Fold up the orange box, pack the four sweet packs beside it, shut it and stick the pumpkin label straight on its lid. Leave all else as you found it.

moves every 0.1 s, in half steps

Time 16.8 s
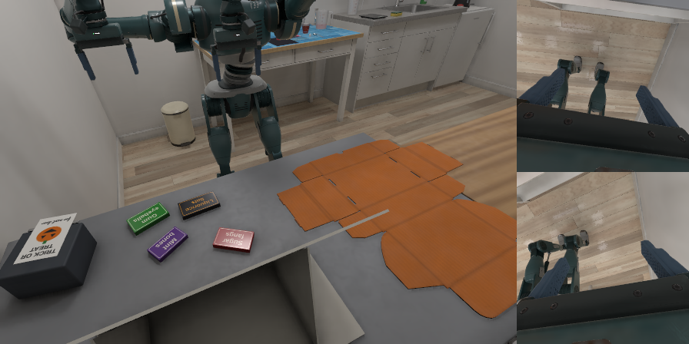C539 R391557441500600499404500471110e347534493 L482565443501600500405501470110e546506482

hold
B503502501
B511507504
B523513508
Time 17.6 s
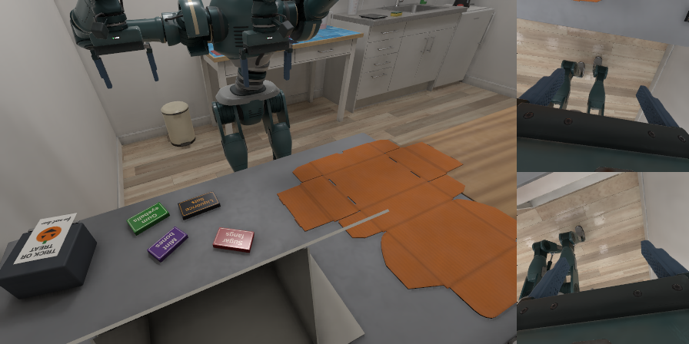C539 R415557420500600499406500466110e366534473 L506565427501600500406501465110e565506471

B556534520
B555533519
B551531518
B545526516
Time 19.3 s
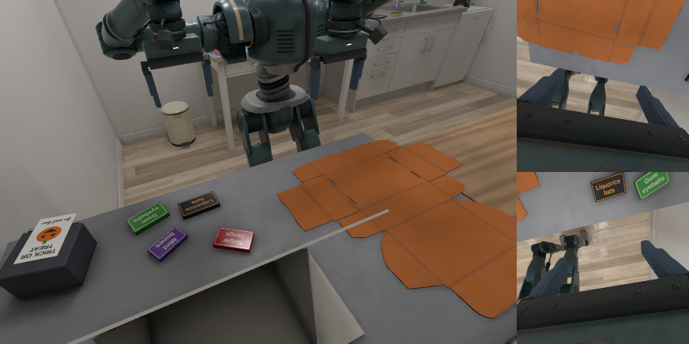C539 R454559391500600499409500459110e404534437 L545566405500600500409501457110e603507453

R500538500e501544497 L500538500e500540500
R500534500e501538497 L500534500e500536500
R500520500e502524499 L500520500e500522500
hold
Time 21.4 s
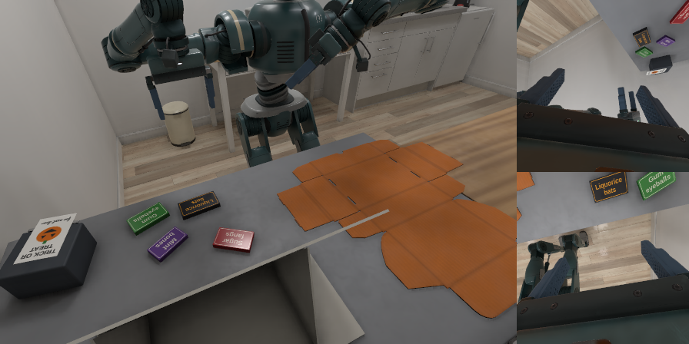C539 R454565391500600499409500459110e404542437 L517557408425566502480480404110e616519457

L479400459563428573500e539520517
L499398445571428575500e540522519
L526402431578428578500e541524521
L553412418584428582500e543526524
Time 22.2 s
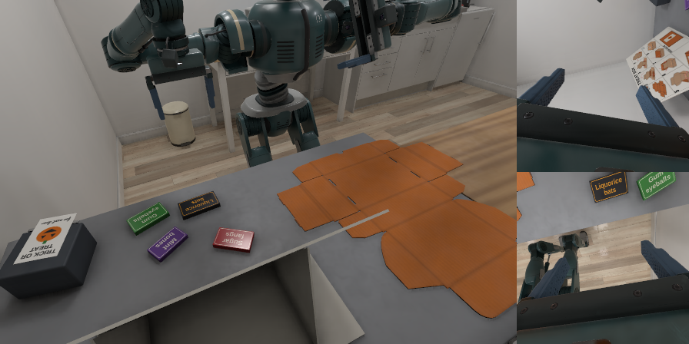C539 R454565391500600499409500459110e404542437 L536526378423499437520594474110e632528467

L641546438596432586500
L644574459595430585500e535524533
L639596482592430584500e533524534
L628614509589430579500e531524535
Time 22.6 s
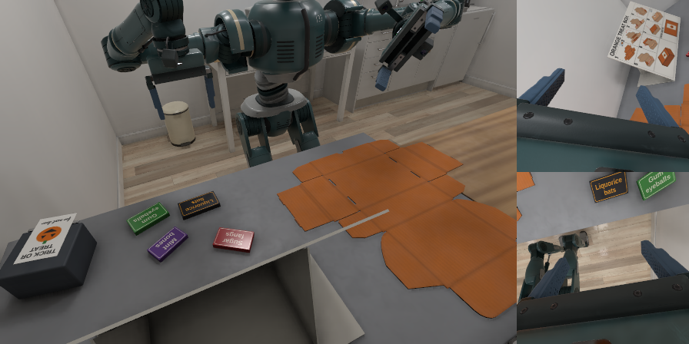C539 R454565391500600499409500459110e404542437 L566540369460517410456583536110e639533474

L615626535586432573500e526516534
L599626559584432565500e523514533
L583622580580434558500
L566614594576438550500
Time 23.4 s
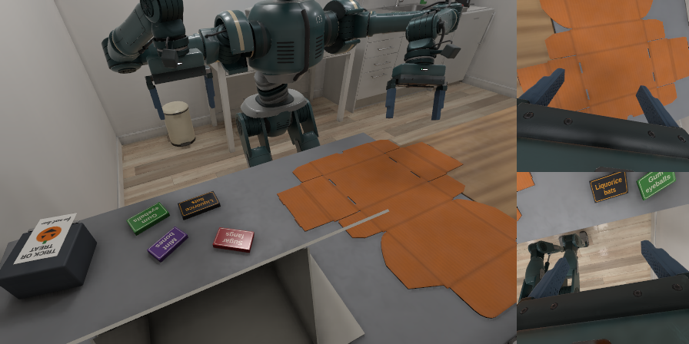C539 R454565391500600499409500459110e404543437 L597585403492588453401489496110e649540488

L517542600553462517500
L512530592545468512500e506510515
L507522578539474508500e504510511
Re499494503 L506514565532480505500e504508511
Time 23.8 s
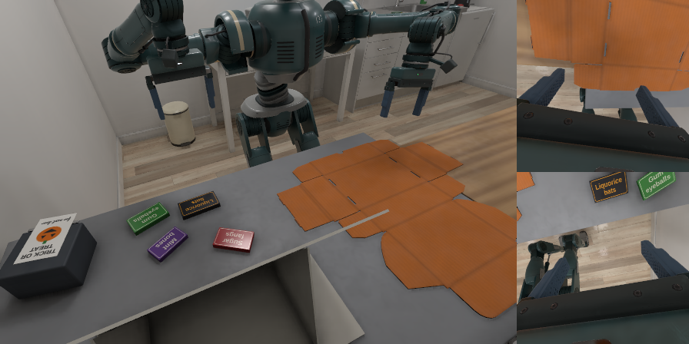C539 R454565391500600499409500459110e404543437 L600591421491598480406486470110e651542492

L504508548524486503500
L502504533517490502500
L501504518
L501502506
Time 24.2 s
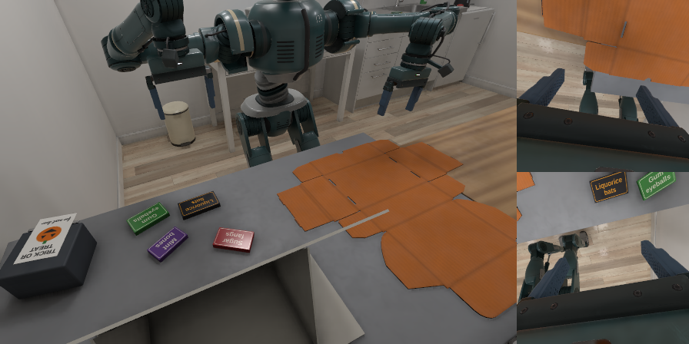C539 R454565391500600499409500459110e404542437 L600593431490599495410489458110e651542494

hold
hold
hold
R502500499
R507502501501502497500
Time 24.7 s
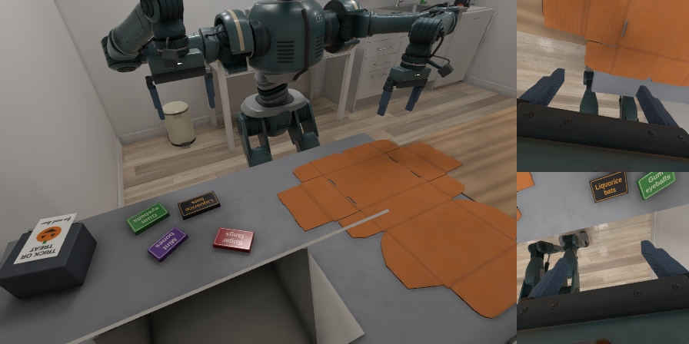C539 R454565391500600499409500459110e404542437 L601593431490599495410489459110e651542494

R517506502502504492500
R531508503504506486500
R544510505507510480500
R558512509511512474500
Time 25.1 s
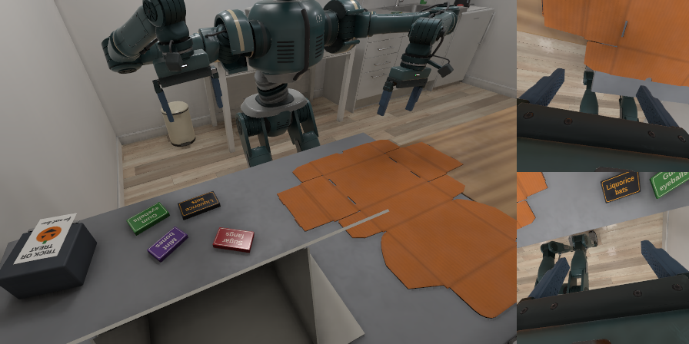C539 R461567391510600502408510463110e404543436 L601593431491599495410489459110e651542494

R570510511515516469500
R581506514520520466500
R590500519524526461500
R600494524532530459500
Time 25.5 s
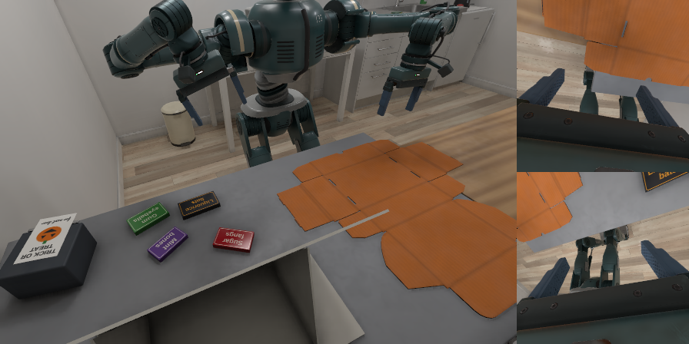C539 R477568394534593512409536480110e406545433 L601593431491599495410489459110e651542494

R608484529542534456500
R612472529550536454500e510516481
R612456529560540455500e509512483
R611442528573542458500e512512480 L500500500
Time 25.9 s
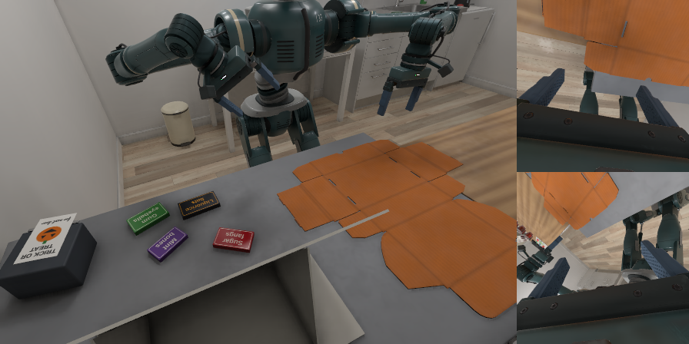C539 R500563400566570528425563520110e409549429 L601593431491599495410489459110e651542494

R607432521585542460500e516516475
R599422509598542462500e519516476
R591416495610542467500e520518475
R583416481621540474500e520522478
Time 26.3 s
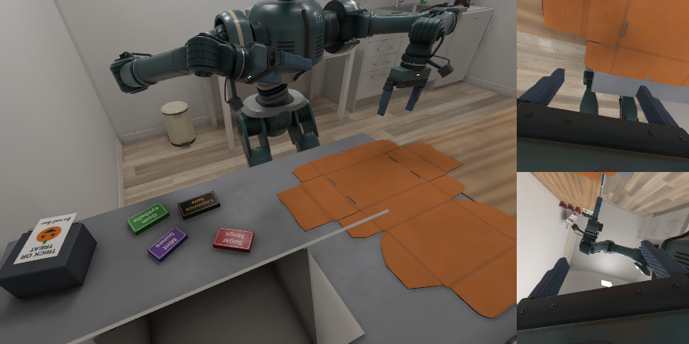C539 R521547403590525536456544579110e413553424 L601593431491599495410489459110e651542494

R575424463628536479500e523522476
R567440444637530483500e523518476
R562460427645526489500e526514472
R558486415651524492500e528514473
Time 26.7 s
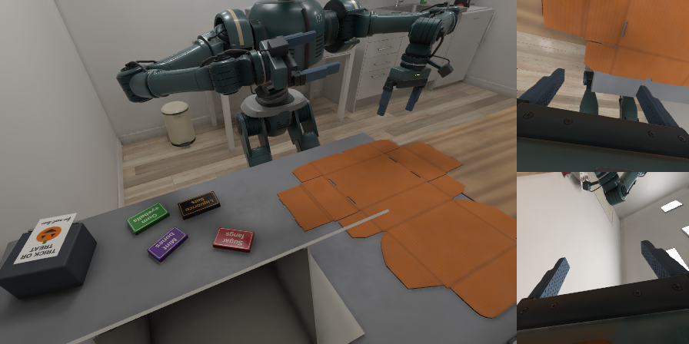C539 R536535392597484518477458588110e418557418 L601593431491599495410489459110e651542494

R555514410654522497500e531516474
R553546414656520501500e529510475
R550576422654520502500
R543592433649522504500
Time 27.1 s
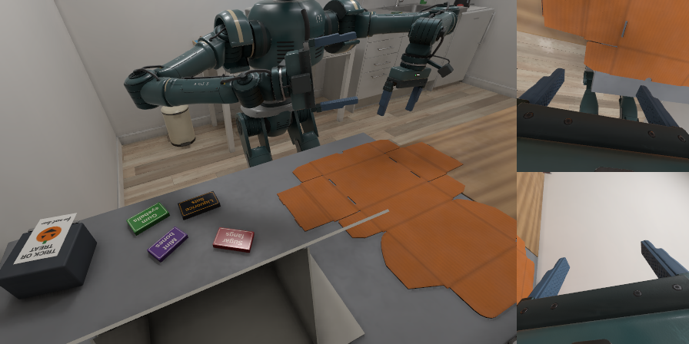C539 R547543374597483481483401503110e425560412 L601593431491599495410489459110e651542494

R533592443637526509500
R520584457622532510500
R510582472611534514500e527488478
R503584489604534515500e527476478
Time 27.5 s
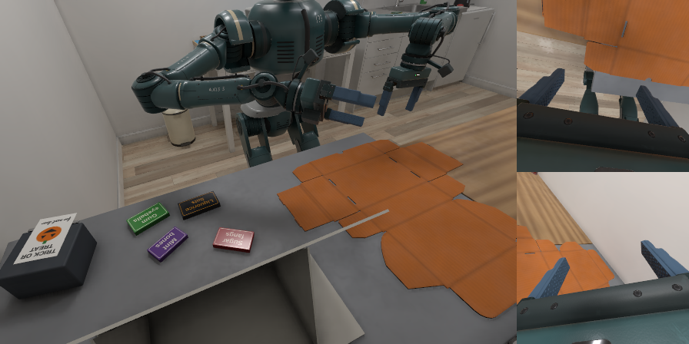C539 R552561365590517460479436426110e431559407 L601593431491599495410489459110e651542494

R495580503597536519500e525474479
R487582521592538522500e526478481
R477578533585538526500e527480483
R471570543577538528500e524478485
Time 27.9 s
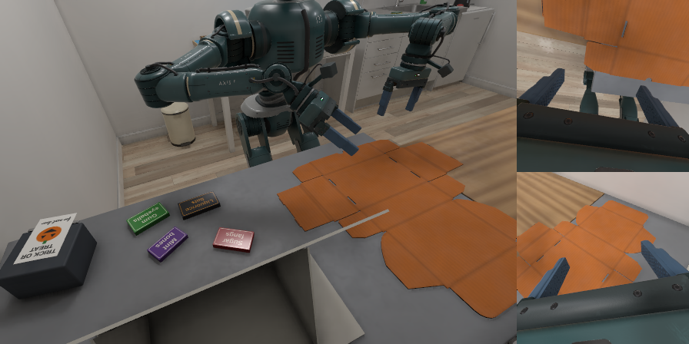C539 R550578368574556463460491409110e436554403 L601593431491599495410489459110e651542494

R466562551569538530500e522476486
R459552555561538532500e524474486
R455540555555536533500e519480489
R454530553546532534500e519480489
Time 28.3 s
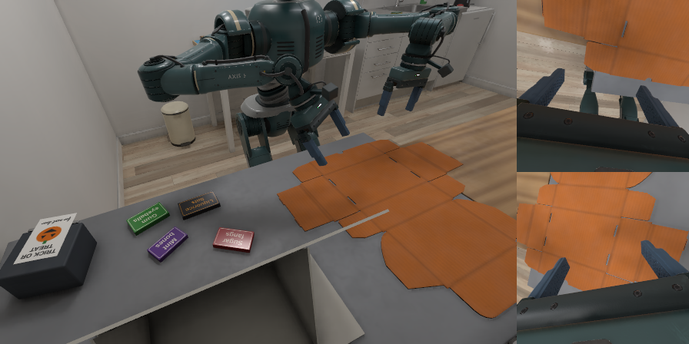C539 R542589380550584479435520426110e440549401 L601593431491599495410489459110e651542494

R455522550540530535500e519478489
R455516548535526533500
R459508541528522530500
R461506537522520527500
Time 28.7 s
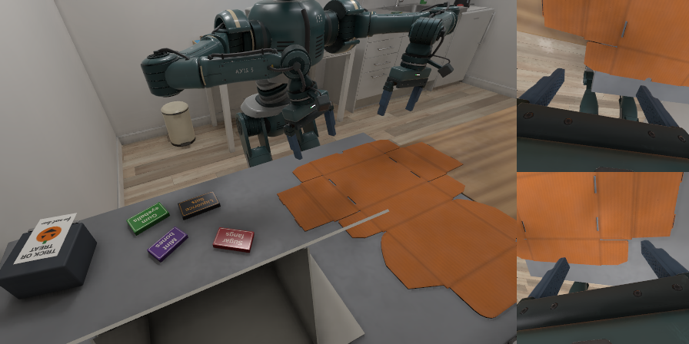C539 R532593390526596495418519446110e444546399 L601593431491599495410489459110e651542494

R466502530517518523500
R472500524513514520500e510486497
R480498518509510516500
R486498512506506510500
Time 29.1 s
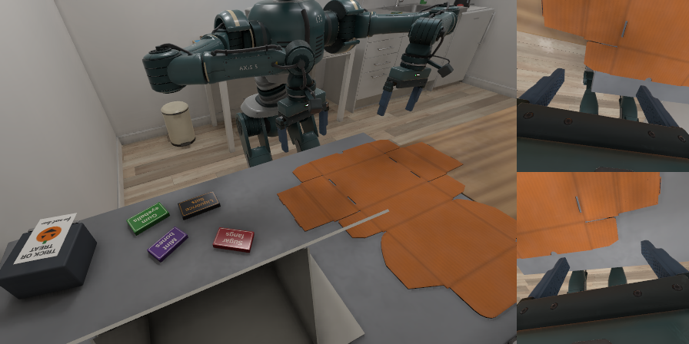C539 R527593395512599503410512457110e446543399 L601593431491599495410489459110e651542494

R492498507
R497500502501500502500
hold
hold
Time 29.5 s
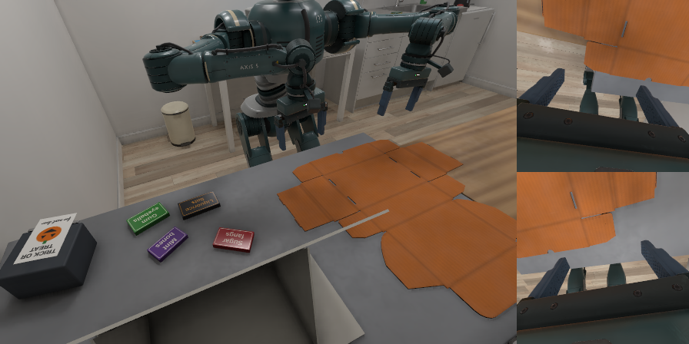C539 R526593396510599504410510458110e446543399 L601593431491599495410489459110e651542494

R503528501501500502490 L501530502502500499491
R505558502499500503481 L502560503503500498481
R505572502499500503500 L502574503503500496500
R505570502499500503481 L501572502501500497486
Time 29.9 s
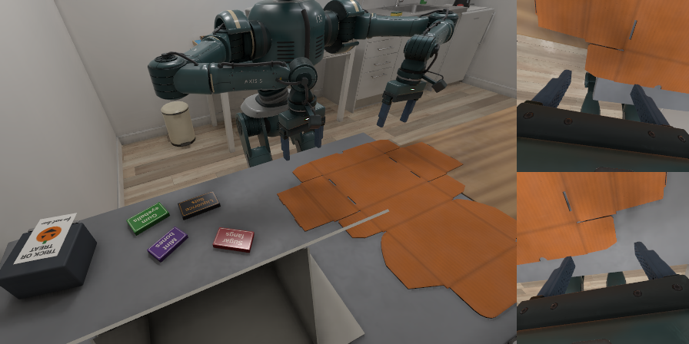C539 R526604396508600504409509458087e447547398 L601605431492600497409492459086e651546493

R504568503499500503500 L500572504501500497500
R505568502497500504493e516520496 L502570503503500496494
R505560502 L502562503
R504548503 L501552502501500497500
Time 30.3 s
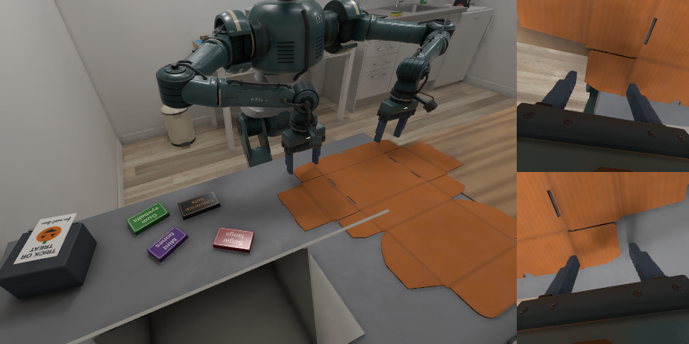C539 R527618397505600503409506458075e450552397 L601619432494600498409494458076e650553492

R501536502 L501538502
R503526501 L498526501
R509512504 L494514497e499498494
R516512507 L484506493
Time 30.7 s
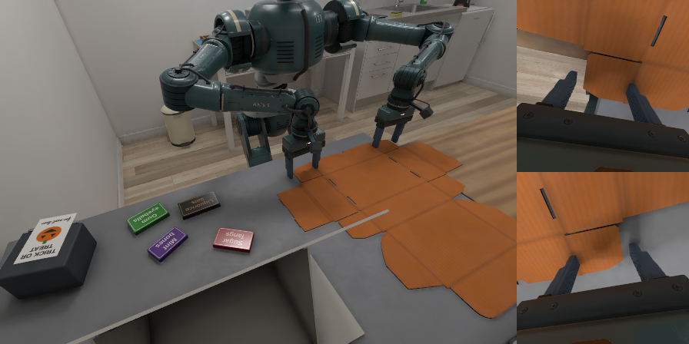C539 R528621397504600501409504459077e452555397 L600623432495600498409494459076e650555492

R522510511 L481506490
R528510514 L481506490
R523510512 L487506493
hold
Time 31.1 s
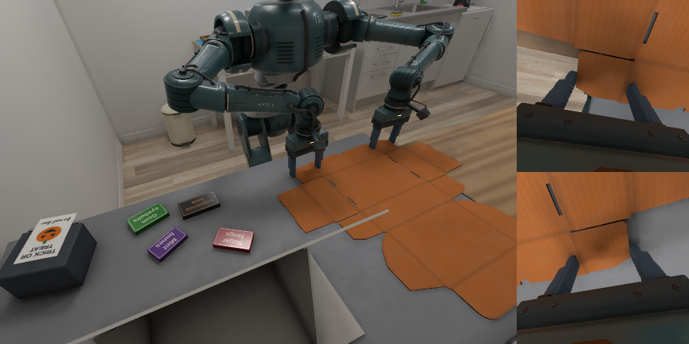C539 R530621398503600501409503459077e455555396 L598623431495600498409495458076e649554489

R515510510504500495500
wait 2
R517504509 L494502497
R517500511 L494498497
R517496509 L491494496
R516492507 L489490497
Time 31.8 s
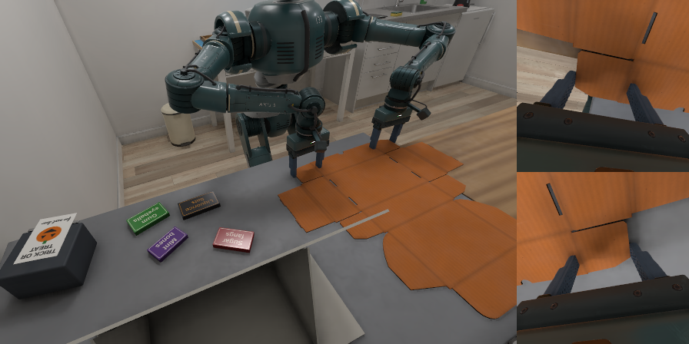C539 R531621398503600502409503459078e455555396 L598622431496600499409496458078e649554488

R513486507 L488486495
R513482507 L487484493
R514480508 L485480494
R515478510501498497500 L483478494
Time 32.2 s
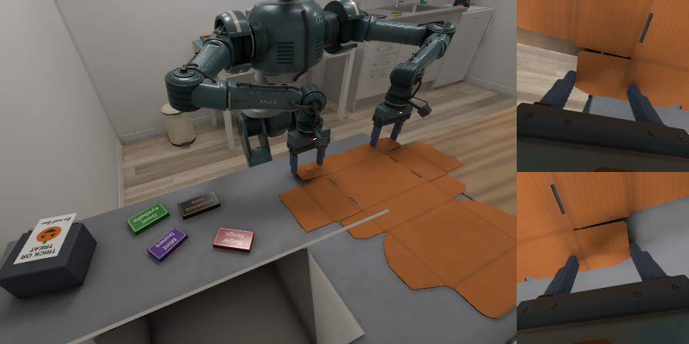C539 R531618398503600502409503459078e455554396 L598620431497600499409497458078e649553488

R517480509497498506500 L482480492502502495500
R519486510493498516500 L479486491507502484500
R519490510490500519500 L479490491511500478500
R521492509489500522500e566482491 L476490490511500478500
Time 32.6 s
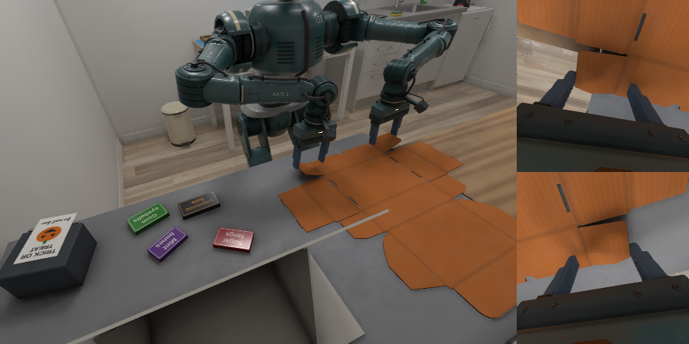C539 R532615399490599496409490459078e464551394 L597616430510599505410511458079e645550480

R522492511489498522500e572480494 L476492490511502478500
R524492510490498519500 L476494490510502481500
R525494511495498512500 L475496491506502490500
R525492511 L474494489502502499500
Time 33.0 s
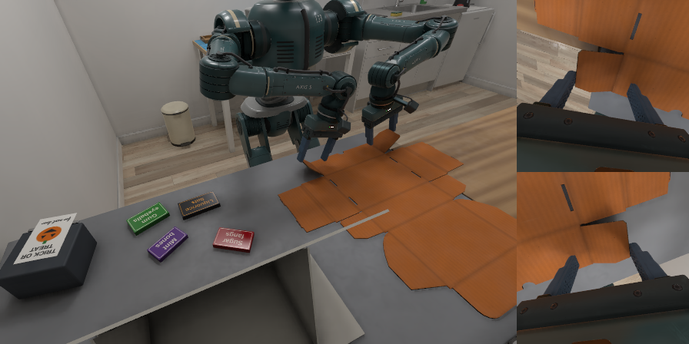C539 R535612400473596488413471461078e477547393 L594613429527596513413530460079e637547469

R518494508503498496500 L482494492
R509496504 L491498496
L496502500
hold
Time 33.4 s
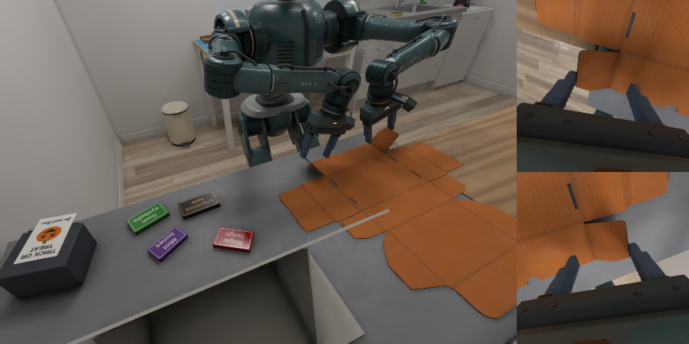C539 R536610401473596488413470461077e479546394 L593611428527596513413530460077e636547468

hold
hold
R483504491511500475486 L517504509490500524485
R463504479521498456472 L537506518480498543471
